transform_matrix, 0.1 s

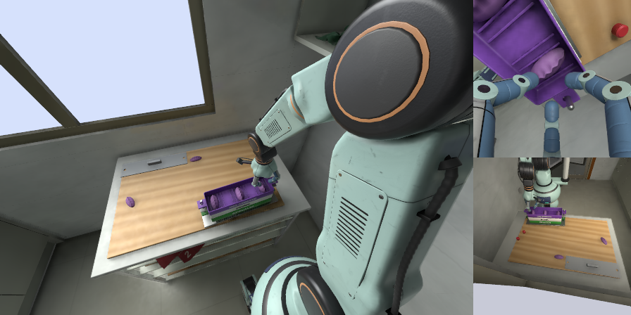R 361 -41 978, 4 -15 -99, 45 -88 15, 35, tips 0 -26 146, 21 12 146, -23 13 146. Base. Camera 44 185 1552, 62 -21 -76, -32 -95 0
matrix: 0.893 0.448 0.036 0.361 0.448 -0.881 -0.149 -0.041 -0.035 0.149 -0.988 0.978; gripper: 0.035; thumb: 0.000 -0.026 0.146; index: 0.021 0.012 0.146; middle: -0.023 0.013 0.146
base: 0.000 0.000 0.000

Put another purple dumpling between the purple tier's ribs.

matrix: 0.806 0.590 0.041 0.360 0.589 -0.795 -0.145 -0.041 -0.053 0.142 -0.989 0.980; middle: -0.022 0.013 0.146
